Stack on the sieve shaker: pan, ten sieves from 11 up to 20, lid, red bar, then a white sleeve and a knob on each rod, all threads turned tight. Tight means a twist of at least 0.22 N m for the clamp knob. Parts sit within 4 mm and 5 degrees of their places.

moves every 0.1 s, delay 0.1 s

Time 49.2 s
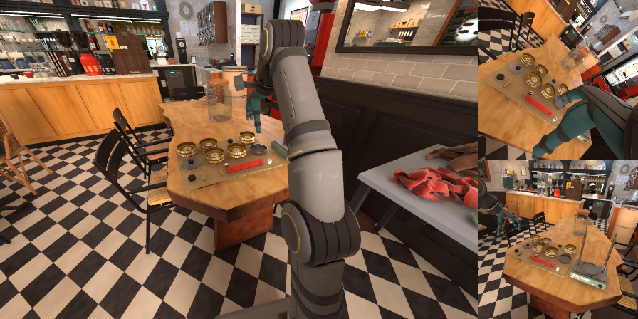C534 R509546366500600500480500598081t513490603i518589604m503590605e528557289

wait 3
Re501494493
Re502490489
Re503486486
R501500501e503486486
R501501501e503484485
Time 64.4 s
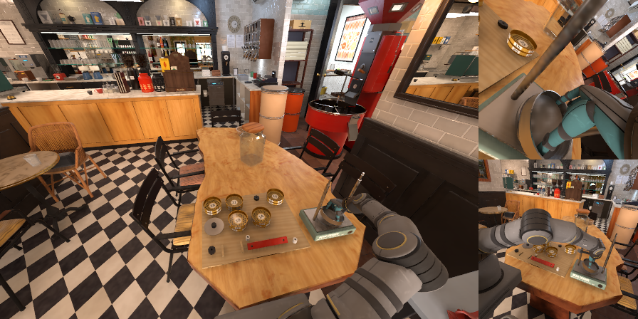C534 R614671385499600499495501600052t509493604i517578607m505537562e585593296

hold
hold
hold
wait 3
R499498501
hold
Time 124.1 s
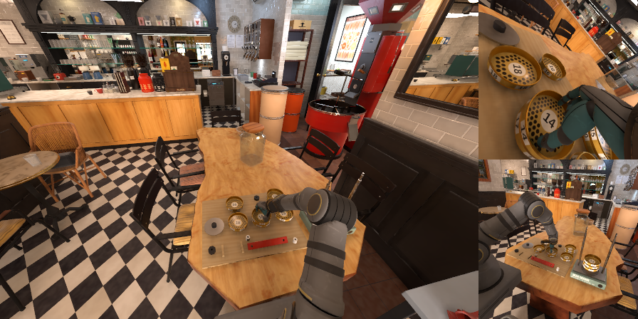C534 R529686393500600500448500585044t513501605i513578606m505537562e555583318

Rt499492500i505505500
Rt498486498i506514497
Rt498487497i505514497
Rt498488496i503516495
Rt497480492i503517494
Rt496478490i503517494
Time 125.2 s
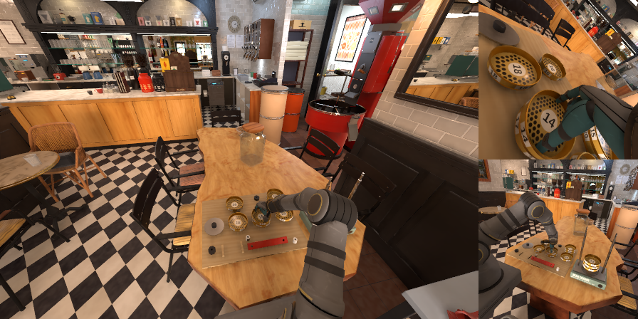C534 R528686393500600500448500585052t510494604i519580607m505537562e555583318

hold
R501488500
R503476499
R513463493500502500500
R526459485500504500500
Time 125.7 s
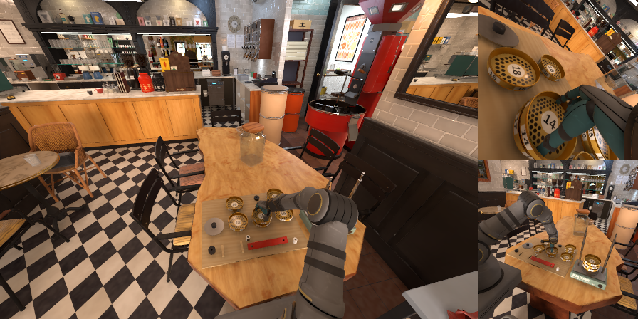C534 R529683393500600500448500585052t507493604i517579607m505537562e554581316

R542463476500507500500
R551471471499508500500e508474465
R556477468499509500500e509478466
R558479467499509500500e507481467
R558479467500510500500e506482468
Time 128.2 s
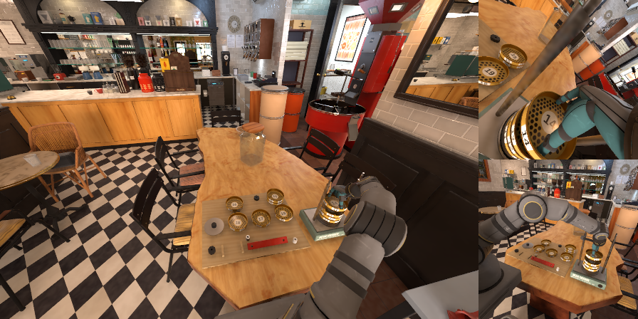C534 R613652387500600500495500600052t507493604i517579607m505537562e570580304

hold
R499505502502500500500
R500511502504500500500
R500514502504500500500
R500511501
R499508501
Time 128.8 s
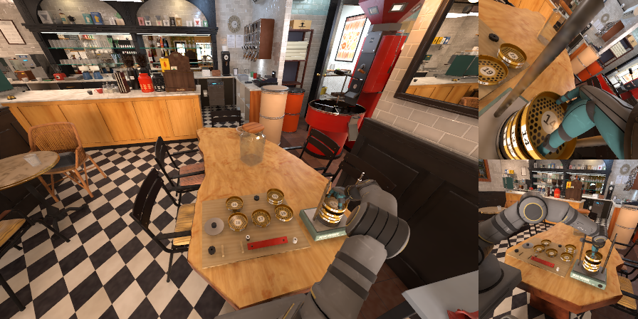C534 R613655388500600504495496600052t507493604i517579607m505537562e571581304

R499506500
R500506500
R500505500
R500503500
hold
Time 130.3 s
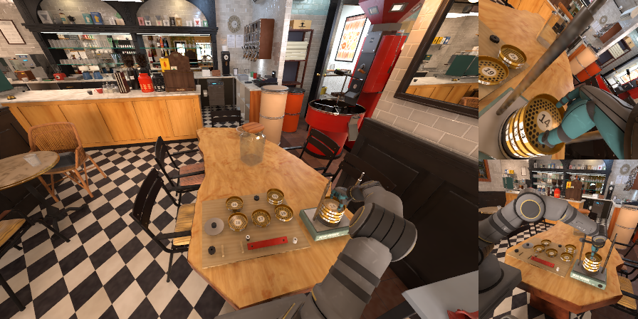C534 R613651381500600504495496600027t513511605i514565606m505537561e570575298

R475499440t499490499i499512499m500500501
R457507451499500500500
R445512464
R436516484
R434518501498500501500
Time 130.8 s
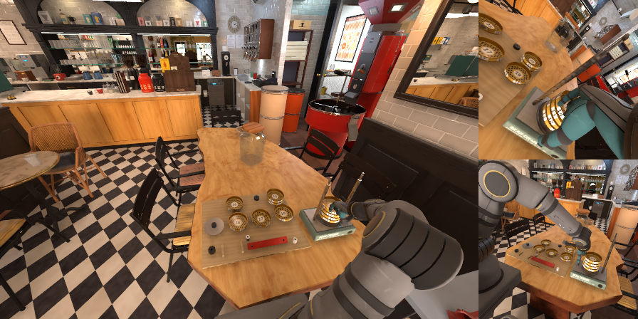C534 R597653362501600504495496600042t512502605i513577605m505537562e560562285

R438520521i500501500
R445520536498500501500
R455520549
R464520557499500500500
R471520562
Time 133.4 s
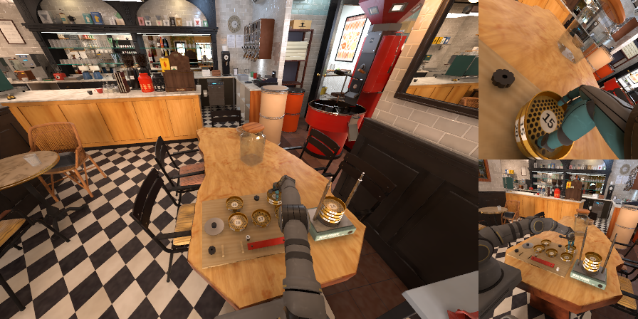C534 R554685429500600500496500600044t512501604i513578605m505537562e541611332

hold
Rt499493500i505504501
Rt498487498i506513498
Rt498487498i505514497
Rt498488496i504517494
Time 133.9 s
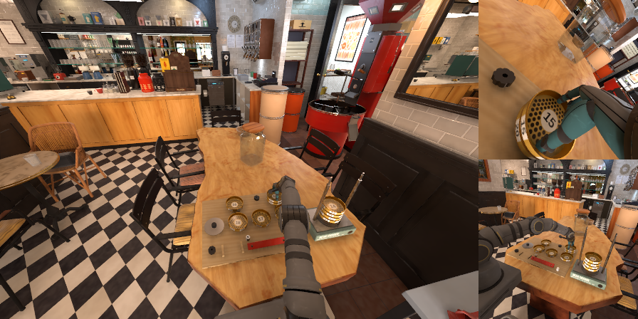C534 R554686429500600500496500600051t511496605i517582606m505537562e541611332

Rt497482493i504517494
Ri504517494
Rt496479491i503517493
Rt495478490i500517493
Rt494478490i498517493
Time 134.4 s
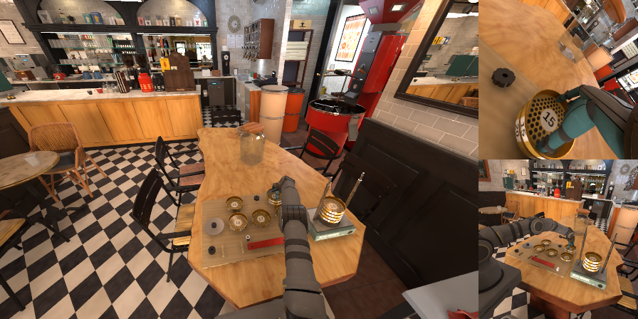C534 R554686429500600500496500600051t509495604i520581607m505537562e541611332

Rt494479490i496516494
hold
hold
hold
R501488499
R502476497
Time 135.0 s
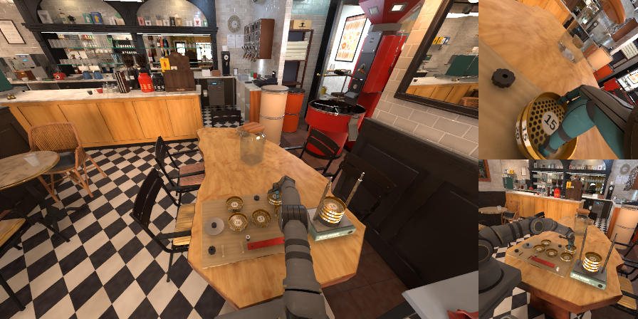C534 R554685430500600500496500600052t505494604i515579607m505537562e541611332

R506462486
R510457471
R515461454
R518469443
R520476437e515441461
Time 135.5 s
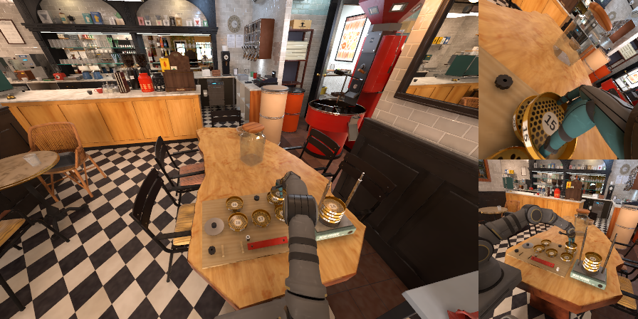C534 R558671419500600501496499600052t505493603i515579607m505537562e544587323

R520478436
R521478436
R521478436
R521479436
R522479436
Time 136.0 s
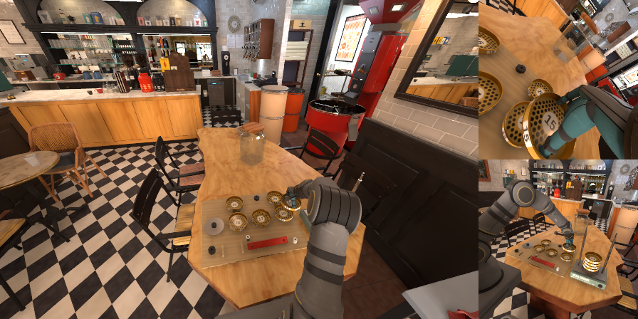C534 R566662393500600501496499600052t505493603i515579607m505537562e551567304

R523479437499499500500
R527479439
R534479445
R543479452
R553480464
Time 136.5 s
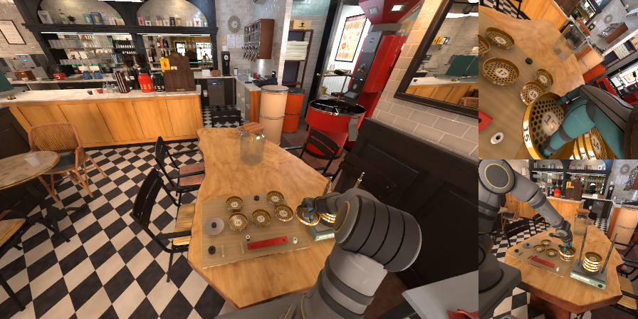C534 R578653367501600501496499600052t505493603i515579607m505537562e550558286

R561482476
R565486493499499501500
R565489508
R557493527
R547496543
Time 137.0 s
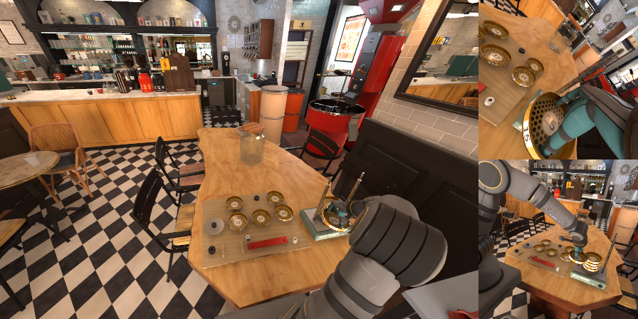C534 R603646361499600500494500600052t505493603i515579607m505537562e560563289

R531499556
R517500561
R504500553
R497501541
R496500524
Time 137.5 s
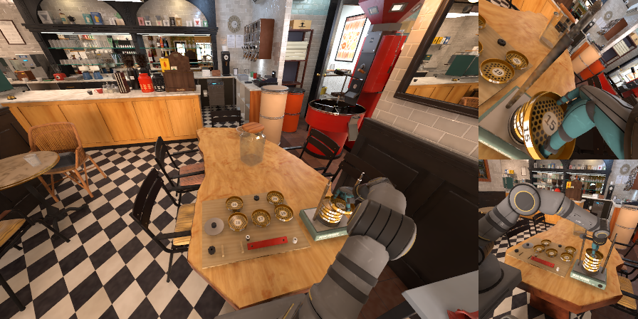C534 R614646381499600499494501600052t505493603i515579607m505537562e567575301

hold
hold
hold
R499499500
R499500500501500499500
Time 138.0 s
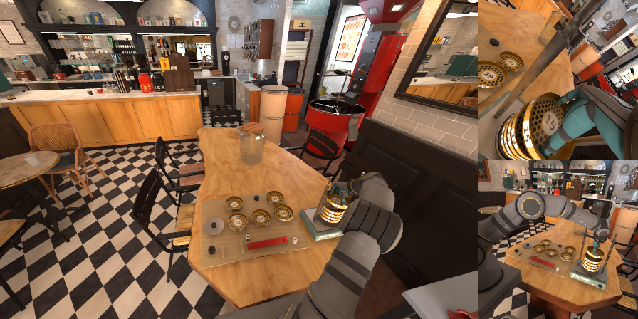C534 R613646387500600500494500600052t505493603i515579607m505537562e568578305

R498503501502500497500
R498506502503500494500
R497508502504500492500
R497508502504500491500
R497507501
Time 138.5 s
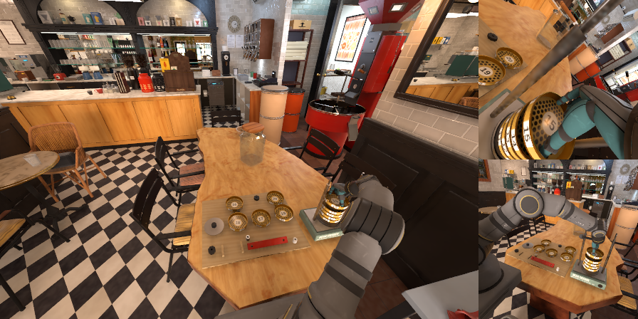C534 R613649388508600504494496600052t505493603i515579607m505537562e566576303

R498507501
R499507500
R500506500
R500506499
R500505499
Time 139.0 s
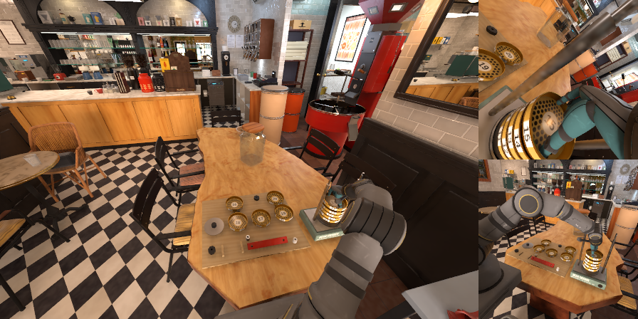C534 R612652388510599505494495600052t505493603i515579607m505537562e567576303

hold
hold
hold
Rt508505501i498500498
R500499500
R500499500i498499499
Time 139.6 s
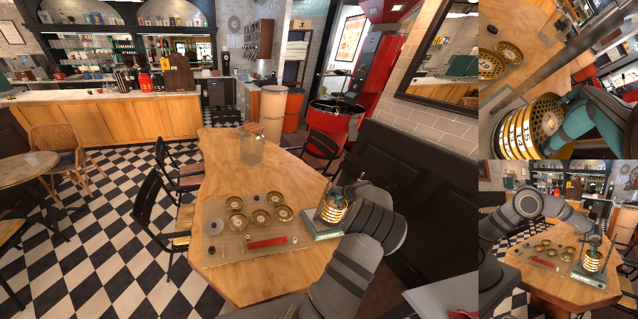C534 R612653388510599505494495600050t510496604i513579605m505537562e567576303

R500497500t503505500
R500488498t501506501i500493501
R501477493t501518501i501481500m500500498
R502474476t500503500i500498500m500499500
R500479456500499500500t500497499i500507499m500500501
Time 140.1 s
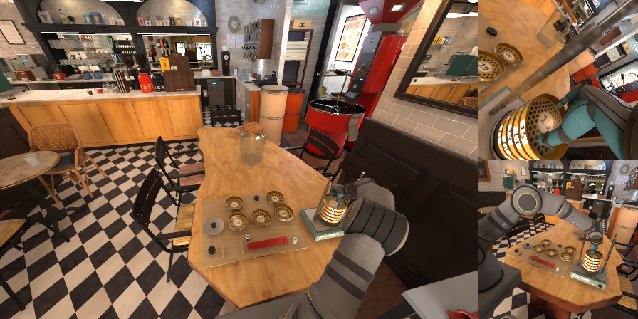C534 R613647385510599505494495600029t513509605i513566606m505537561e565573301

R490489442500498500500m500500501
R476495440499496501500
R458499451499495501500
R444500465498493501500
R435501485498493501500
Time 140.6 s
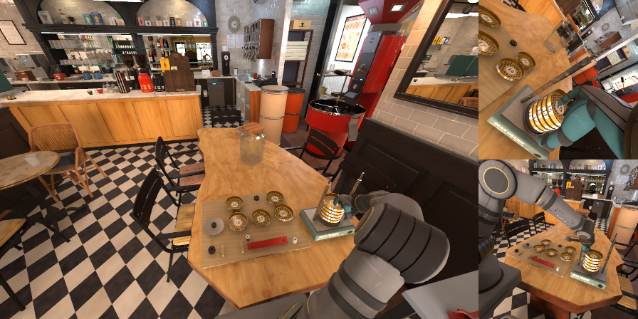C534 R602644363510599506489495599043t513501604i513578605m505537562e556560285

R432502503498492502500
R433506519498492502500
R437511529498491502500
R440516534498491502500
R441520536498490502500
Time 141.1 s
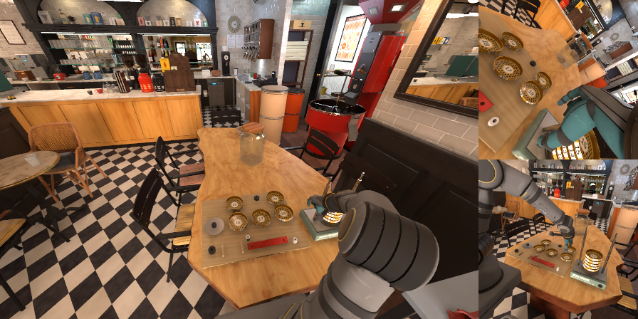C534 R574647370508600504477497597043t513501604i513578605m505537562e549558286

R441522535499491502500
R442524534499490502500
R442524534499491502500
R443525534499490502500
R442525535499491502500
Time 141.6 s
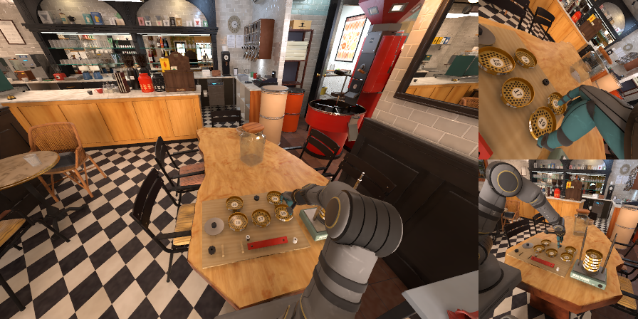C534 R549658384504600503464499593043t513501604i513578605m505537562e549563298

R443525534499491502500
R442525534499491501500
R443525534500491501500
R443525534500492501500
R443525535500493502500
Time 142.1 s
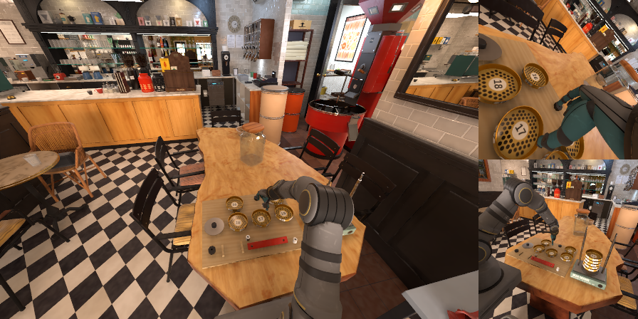C534 R524669399502600501452500588043t513501604i513578605m505537562e543574314

R443524535499493501500
R443524534499494501500
R444524533500494501500
R447524532500496501500
R457521526501497501500
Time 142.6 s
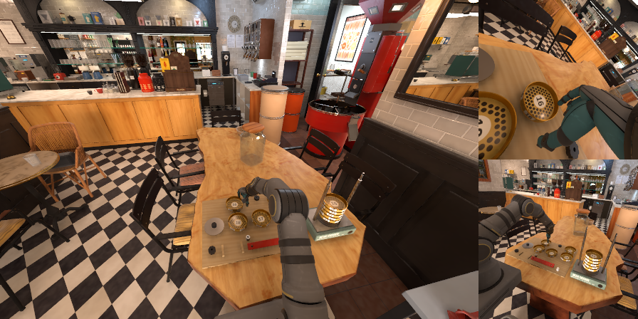C534 R500679413500600499444501583043t513501604i513578605m505537562e529592327

R468517519
R483510511
hold
hold
hold
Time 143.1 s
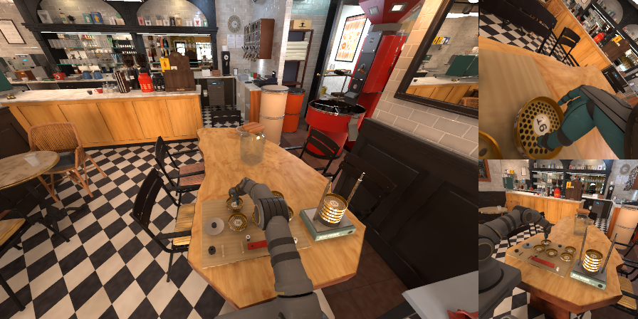C534 R492684418500600500443500582043t513501604i513578605m505537562e523601330

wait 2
R501507499
R501514499
R501519499
R501517500
R501511500
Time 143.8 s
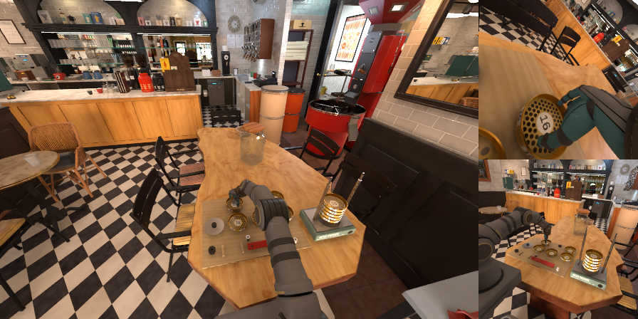C534 R492688418500600500443500582043t513501604i513578605m505537562e523604331

R501505500
hold
hold
Rt499494500i505503501
Rt498488499i505512498
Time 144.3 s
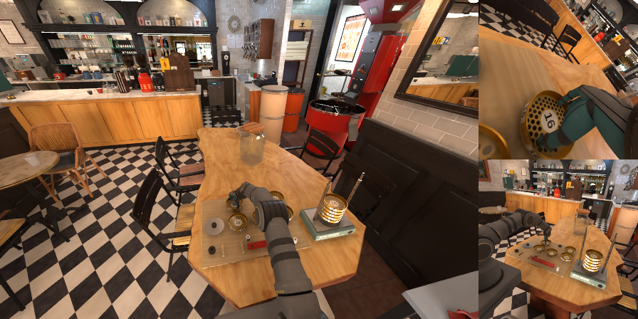C534 R492691418500600500443500582044t513501604i513578605m505537562e523605331

Rt498488498i505512497
Rt498489497i503514495
Rt497482492i503517494
Rt496479491i503517494
Rt494477489
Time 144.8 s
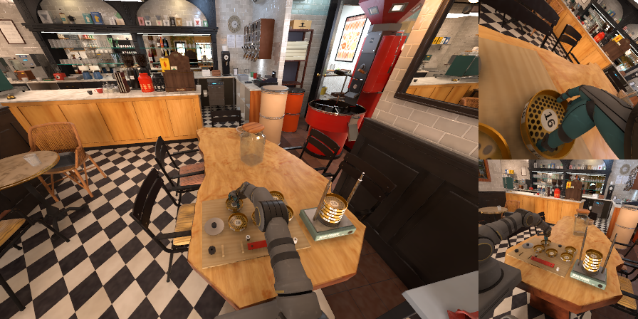C534 R492691418500600500443500582050t511496605i519582605m505537562e523605331

Rt493479490i501517494
Rt492479489i499517494
Rt495478488i498517494
hold
hold
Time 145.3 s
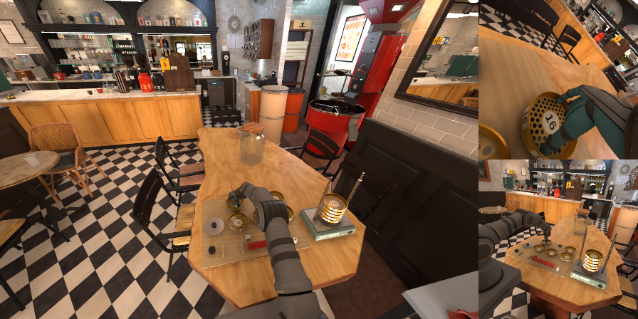C534 R492691418500600500443500582051t504494603i516579605m505537562e524605331

R501488500
R503475498
R513462492500501500500
R526458484500503500500e511452485
R541462475500505500500e521448481
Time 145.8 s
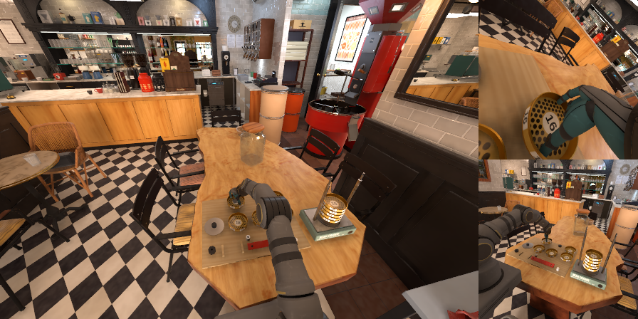C534 R495681415500600501444499583051t504494603i516578605m505537562e526595328

R550469469499505500500
R556476466499506500500
R557478465499506500500
R556479465499507500500
R556479465499507500500
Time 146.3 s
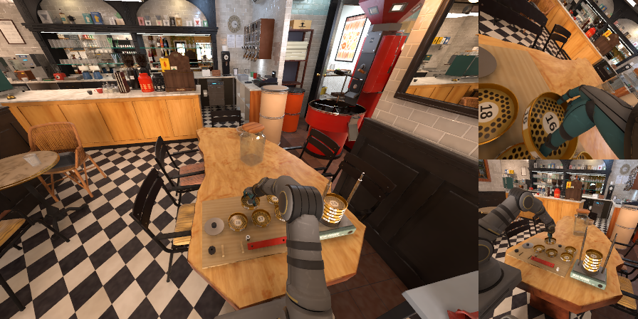C534 R518670402500600501452499588051t504494603i516578605m505537562e539577317

R556479465499508500500
R557479465499508500500
R557479465500508500500
R557479465500509500500
R557479466499509500500
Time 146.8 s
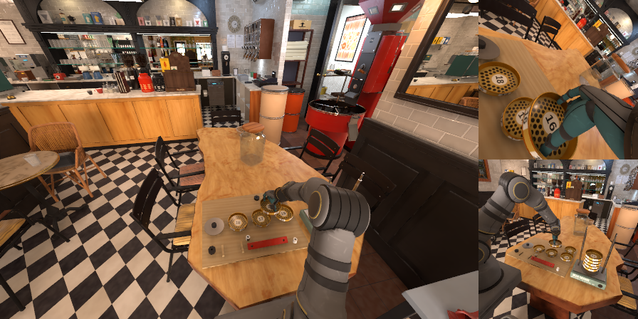C534 R541661387500600501462499593051t504494603i516578605m505537562e549566303

R556479466499509500500
R557479466499509500500
R557479465499509500500
R557479465499509500500
R556479466499508500500
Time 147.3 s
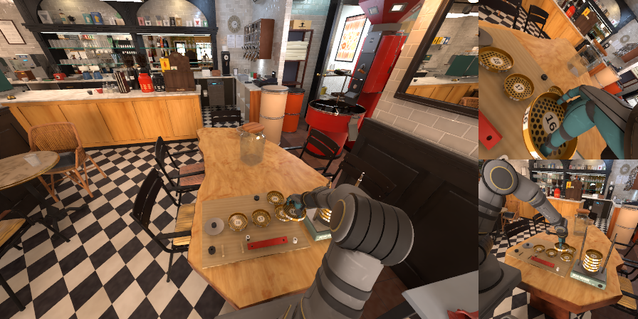C534 R565652373500600500475500597051t504494603i516578605m505537562e550559290

R557479466500508500500
R557479468500508500500
R560480473500508500500
R562482481499507500500
R564486495499506500500
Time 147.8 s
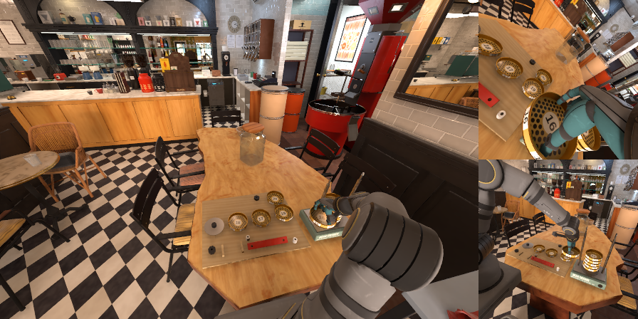C534 R590644360499600500487499599051t504494603i516578605m505537562e552558284

R563490510499506499500
R556494529500506499500
R546497544500505499500
R530499556
R515500561
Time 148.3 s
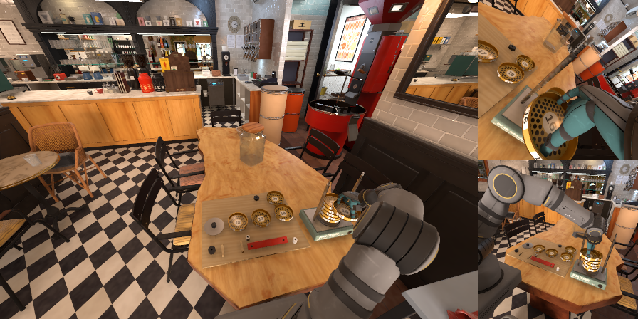C534 R612641369499600499493501600051t504494603i516578605m505537562e562565291

R503500553501501499500
R496501541
R495501523
R496500511
hold
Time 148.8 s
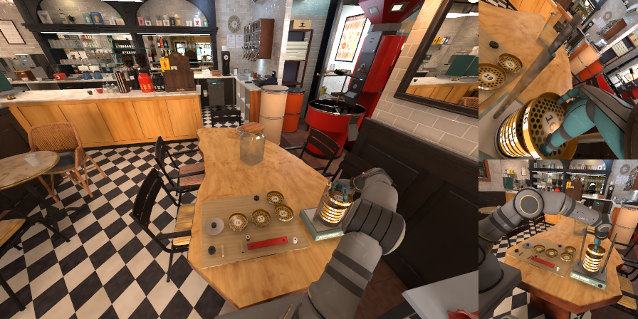C534 R613642387500600500495500600051t504494603i516578605m505537562e567577304

hold
hold
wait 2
R498506502503500500500
R497512503505500499500
R497514503505500499500
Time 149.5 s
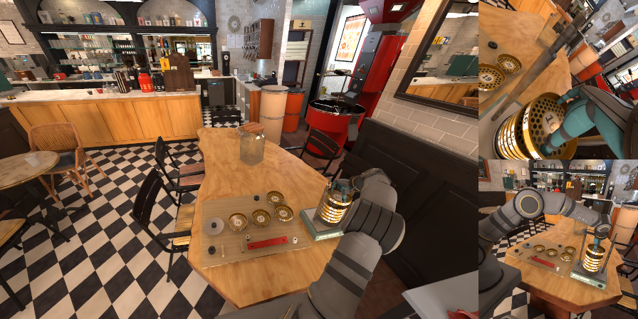C534 R613643387500600503495497600051t504494603i516578605m505537562e567577303

R498510502
R500507500
R500506500
R500506500
R500505500
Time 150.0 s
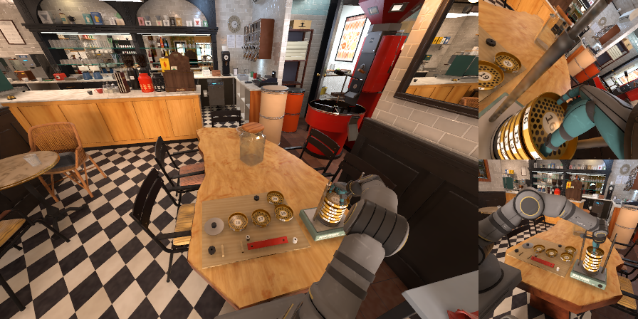C534 R613647388501600505495495600051t504494603i516578605m505537562e568577303

hold
R500501499
hold
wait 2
Rt509501501i497499500
R500499500t509504501
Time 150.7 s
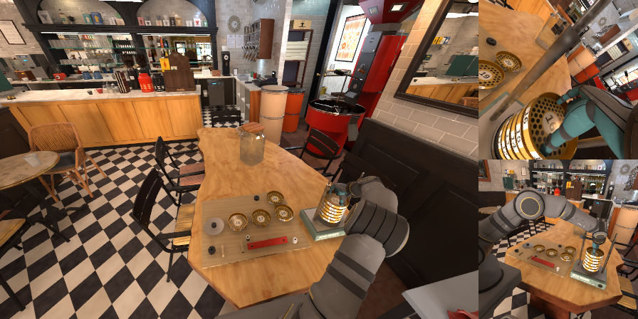C534 R613648388501600505495495600051t504494603i516578605m505537562e568577303

Ri497499501
R499497500t503505500
R499487500t501504501i500496501
R500476496t500503500i500499500
R502468481i500501500
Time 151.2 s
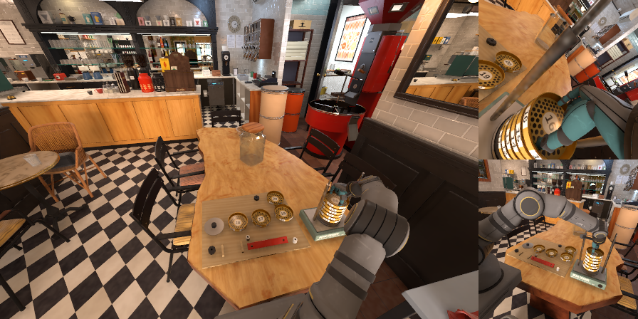C534 R613646387501600505495495600044t513500605i513576606m505537562e568576302

R502469463500501500500
R494480447500504500500
R481493442499509500500
R465507448499514501500
R452516459498518501500
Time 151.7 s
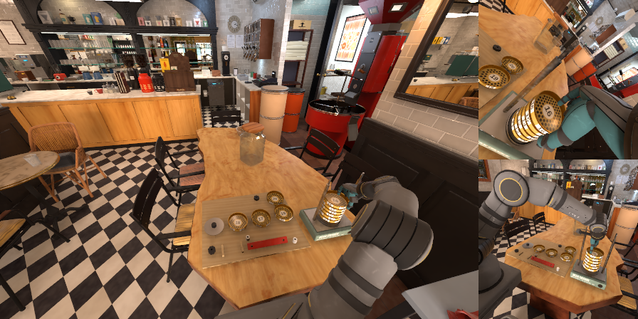C534 R610637370502600505501495600043t513501604i513578606m505537562e558562289

R443525476498520501500
R439530491498521501500
R439533507498519501500
R442533518498515501500
R443533526
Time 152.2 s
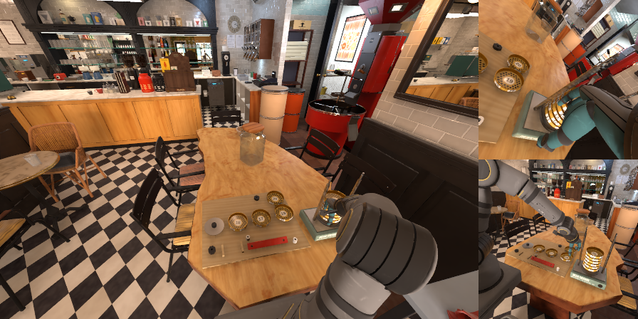C534 R586648363502600503529497596044t513501604i513578606m505537562e545556284

R444533529499502500500
R444533530499495501500
R444533530499490501500
R445533530499484501500
R444533530499481501500
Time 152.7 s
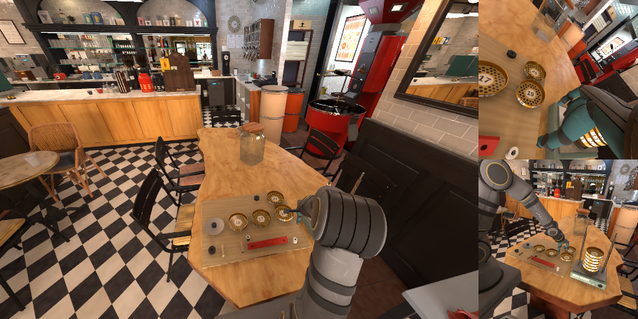C534 R565661374501600501529499596044t513501604i513578606m505537562e542560295

R444532530500480501500
R444532530500481501500
R445532529500485501500
R448531528500489500500
R458527523500494500500
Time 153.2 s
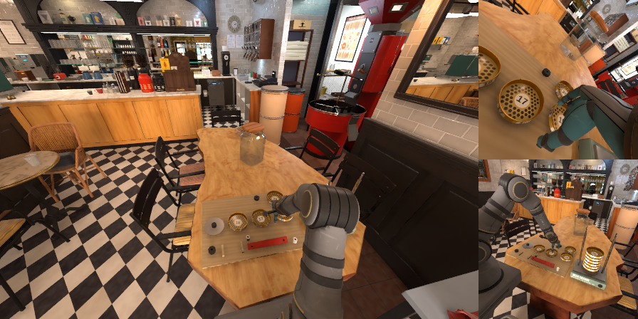C534 R541675386500600500503500600044t513501604i513578606m505537562e543569309

R469521517
R483512509
R493505504
hold
R500500500
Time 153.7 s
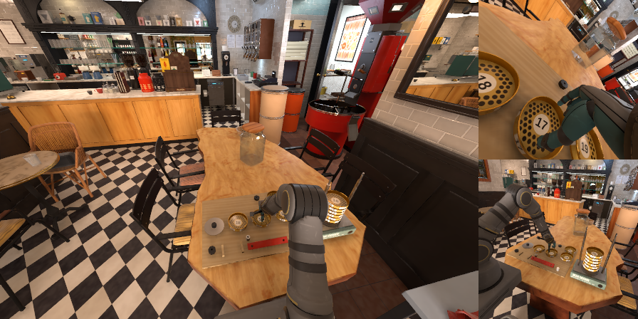C534 R528684393500600500498500600044t513501604i513578606m505537562e537576317

hold
R500501500
R501507500
R501515500
R501519500
R501518500
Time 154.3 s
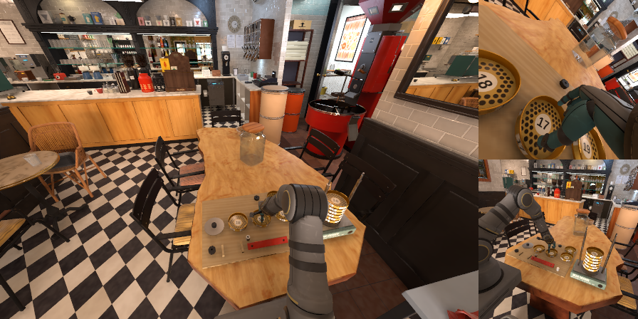C534 R528686393500600500498500600044t513501604i513578606m505537562e538578318

hold
R501505500
hold
hold
hold
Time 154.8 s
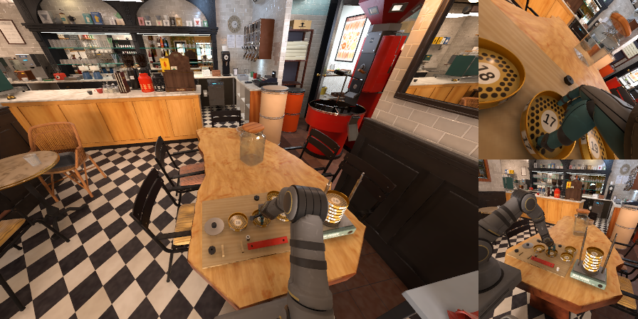C534 R529691393500600500498500600044t513501604i513578606m505537562e540581321

Rt499493500i505504500
Rt498487498i506514497
Rt498487498i505514497
Rt498489497i504515495
Rt497483494i504517494
Rt497478490
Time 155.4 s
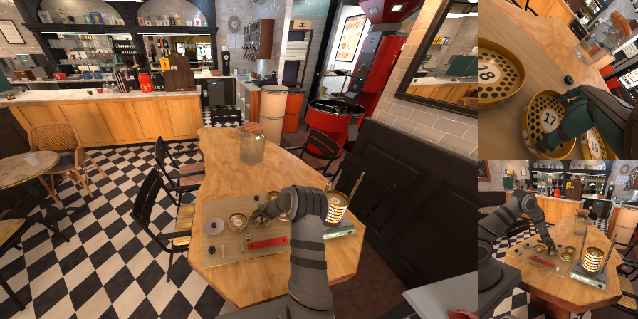C534 R529691393500600500498500600050t511497605i518583606m505537562e540581321

Rt497476489i503517494
Ri501517494
Rt496476488i499517494
Rt494477488i497517494
hold
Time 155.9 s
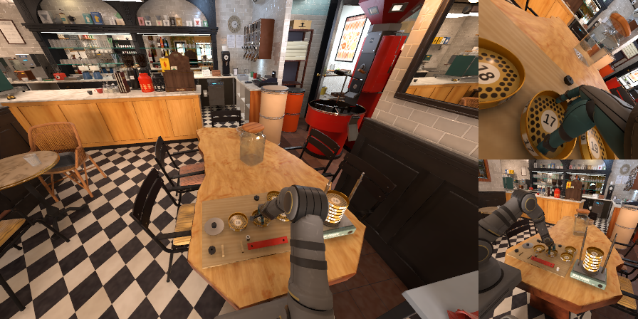C534 R529691393500600500498500600051t508494604i518580607m505537562e540581321

hold
R501488500
R502476499
R510459494500501500500
R521452488500502500500
